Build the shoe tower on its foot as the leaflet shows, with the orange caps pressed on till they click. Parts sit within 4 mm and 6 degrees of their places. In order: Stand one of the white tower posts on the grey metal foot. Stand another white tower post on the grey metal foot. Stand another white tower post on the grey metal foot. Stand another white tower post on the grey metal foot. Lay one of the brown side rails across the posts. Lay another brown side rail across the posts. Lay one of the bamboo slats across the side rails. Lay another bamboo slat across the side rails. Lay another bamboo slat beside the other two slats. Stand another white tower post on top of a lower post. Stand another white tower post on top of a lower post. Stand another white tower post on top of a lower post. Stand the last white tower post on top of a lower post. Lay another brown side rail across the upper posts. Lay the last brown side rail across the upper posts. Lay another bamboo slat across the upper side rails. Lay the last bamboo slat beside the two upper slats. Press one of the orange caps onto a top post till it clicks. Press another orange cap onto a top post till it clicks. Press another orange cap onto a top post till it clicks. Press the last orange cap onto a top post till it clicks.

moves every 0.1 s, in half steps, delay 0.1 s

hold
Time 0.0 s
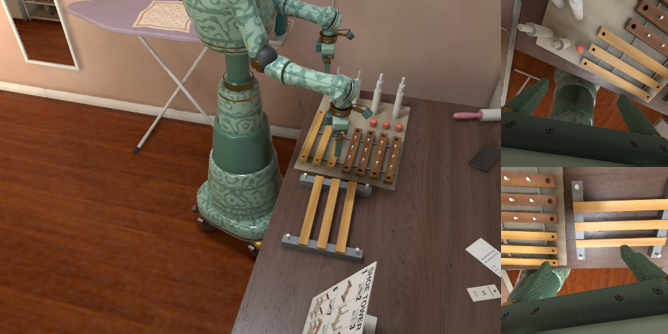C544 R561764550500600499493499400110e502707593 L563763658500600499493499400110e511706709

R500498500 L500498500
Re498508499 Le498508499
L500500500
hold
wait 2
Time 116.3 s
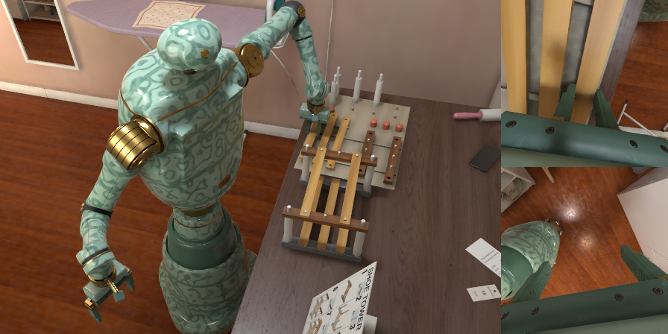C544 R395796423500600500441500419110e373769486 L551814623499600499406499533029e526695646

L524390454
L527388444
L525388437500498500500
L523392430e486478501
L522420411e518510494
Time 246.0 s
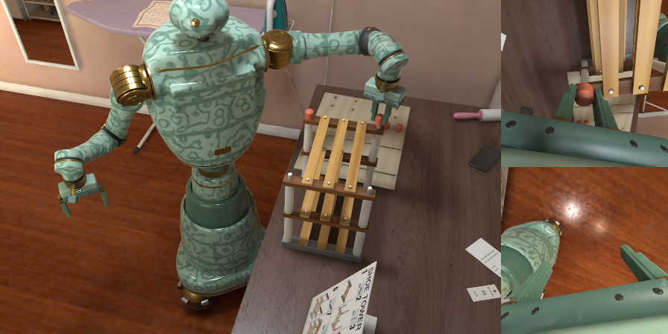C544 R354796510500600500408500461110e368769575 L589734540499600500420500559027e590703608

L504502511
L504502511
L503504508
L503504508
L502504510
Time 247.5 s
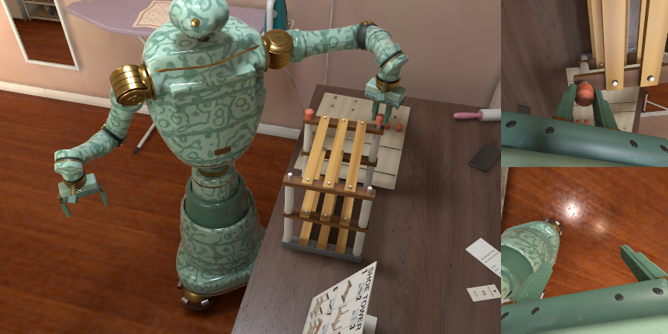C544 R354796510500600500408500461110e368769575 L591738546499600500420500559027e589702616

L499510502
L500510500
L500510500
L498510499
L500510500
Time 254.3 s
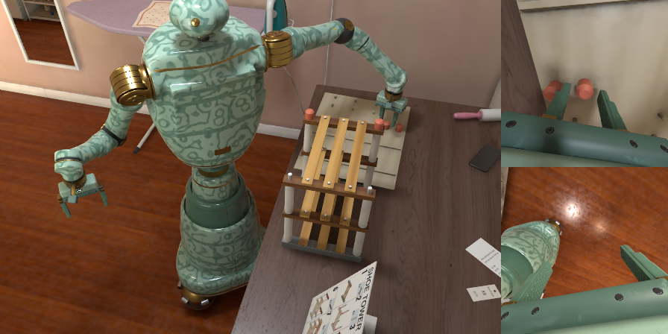C544 R354796510500600500408500461110e368769575 L628814636500600499420500559044e571716648

L497526500e484546497
L501514498e497516495
L500504500
hold
L500498500500500500460
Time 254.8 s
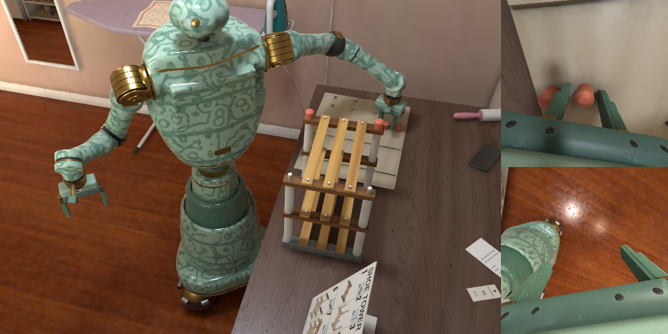C544 R354796510500600500408500461110e368769575 L628819636500600499419500559044e566728649

L501498498500500500460
L500500500500500500465
hold
hold
hold
hold
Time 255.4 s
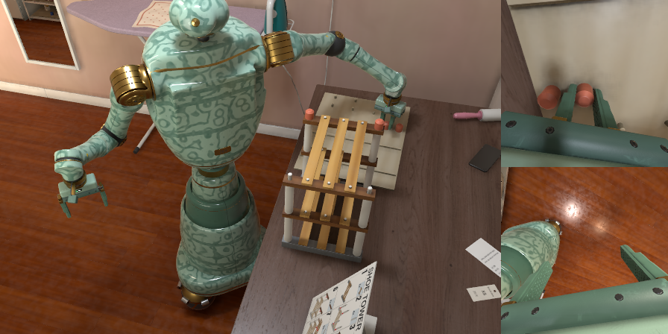C544 R354796510500600500408500461110e368769575 L628819637500600499419500559026e566728649

hold
L500476497e491498511
L501448493e489486519
L508428472e501468514
L514420444502500501500e518450500
L518424412e534454482
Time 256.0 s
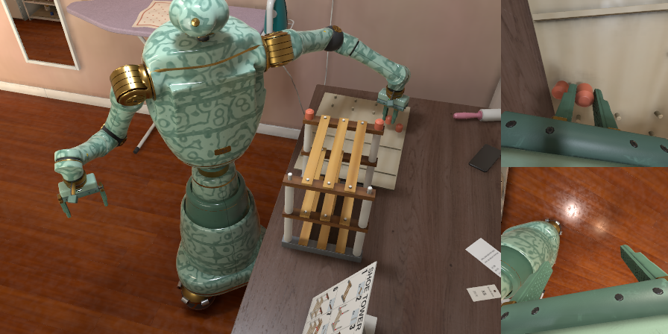C544 R354796510500600500408500461110e368769575 L629807632500600499419501559026e565724652

L517430393
L510432387
L505432388
L496432388e533478462
L491434389e528484461
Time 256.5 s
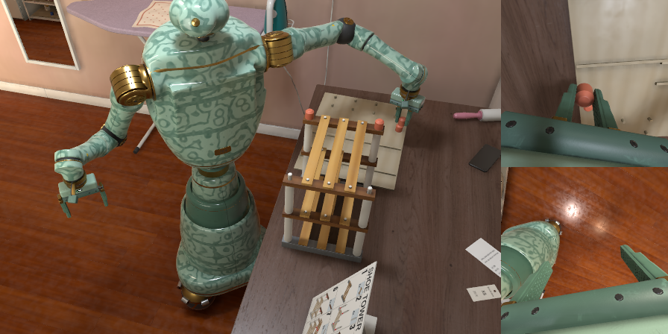C544 R354796510500600500408500461110e368769575 L632788604500600500419500559026e574713645

L485434389
L479434389
L474434390
L470434392
L466434393
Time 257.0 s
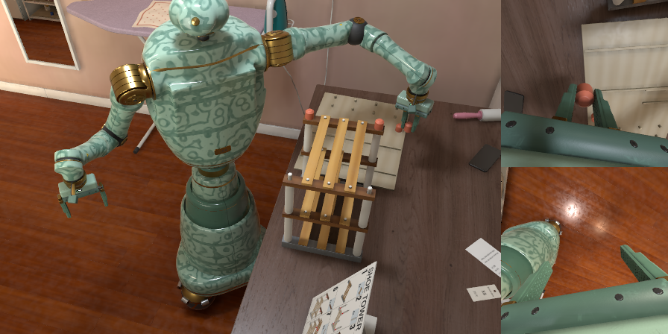C544 R354796510500600500408500461110e368769575 L627772576500600500419500559026e583707632

L463434393
L459436395
L454440394
L451450391
L448462389
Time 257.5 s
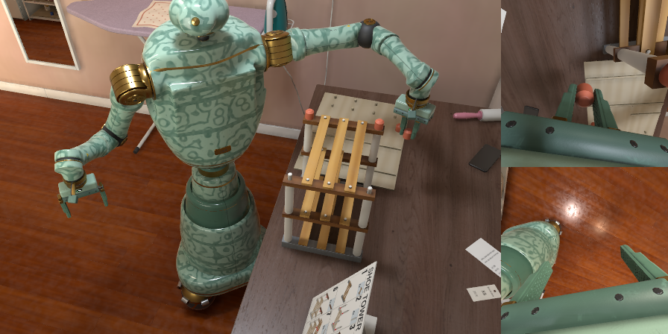C544 R354796510500600500408499461110e368769575 L615753544499600500420499559026e589699614

L443466389
Re500502500 L438466391e496464407
L437466392e489462403
L436466391e480464404
L433466394
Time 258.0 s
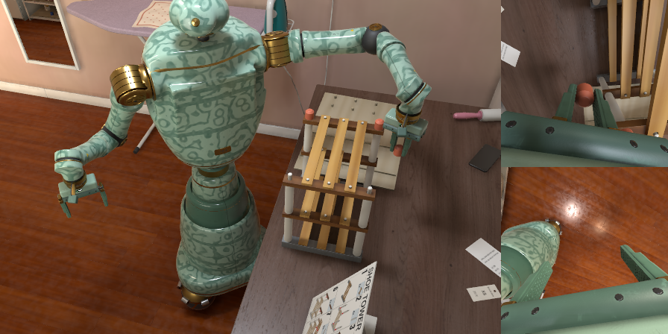C544 R354796510500600500408500461110e368769575 L599744514499600501419499559026e589690588

L432466396
L429468396
L429468399
L432474404
L437480414
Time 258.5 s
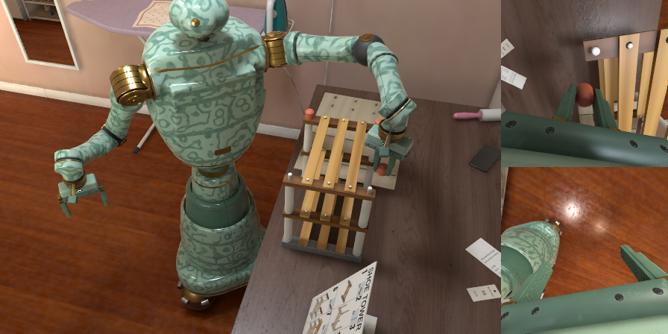C544 R354796510499600500408499461110e368769575 L580735486499600501420499559026e578683560

L451488434
L467496456
L486500480
hold
hold
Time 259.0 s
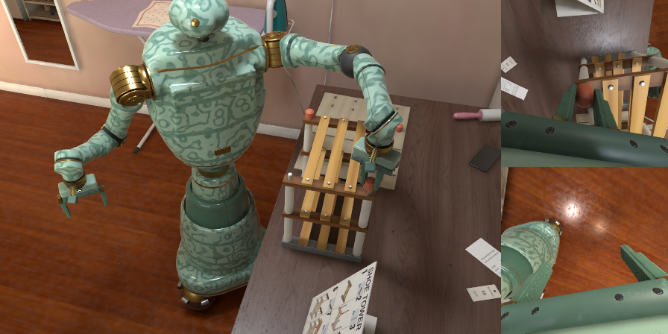C544 R354796510500600500408500461110e368769575 L570734472499600500419499559026e566683545

hold
hold
hold
L500502506
L503506508
L505506510
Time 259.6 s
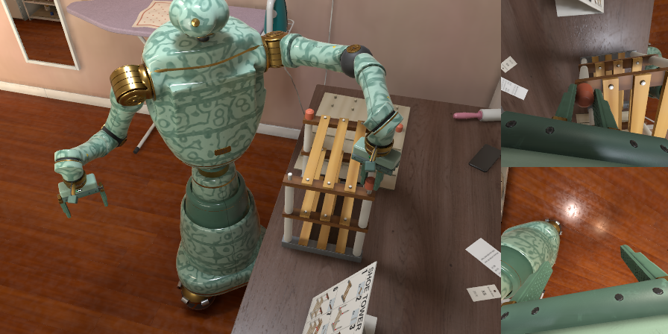C544 R354796510500600500408500461110e368769575 L570734473499600500420499559026e567683545

L505506510
L504504511
L502504510
L503504508
L503508508
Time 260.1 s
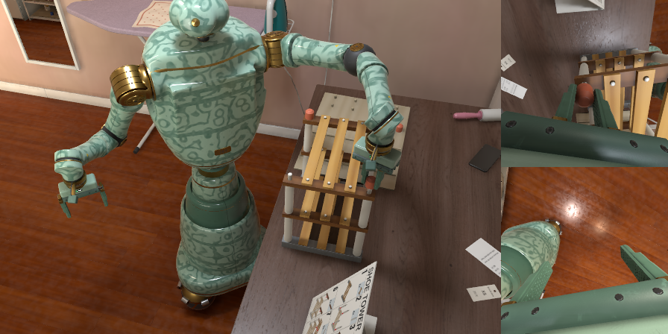C544 R354796510500600500408500461110e368769575 L571736475499600500420499559026e570683548

L502510504
L500510503
L500508503
L502508501
L500510500
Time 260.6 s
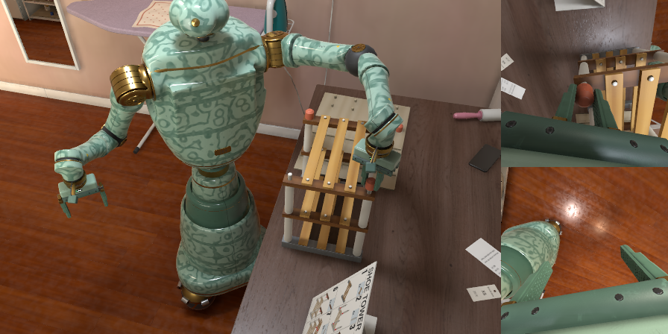C544 R354796510500600500408500461110e368769575 L572738476499600500420499559026e571684549

L500510500
L500510500
L499510502
L499510502e500496503
L500510500
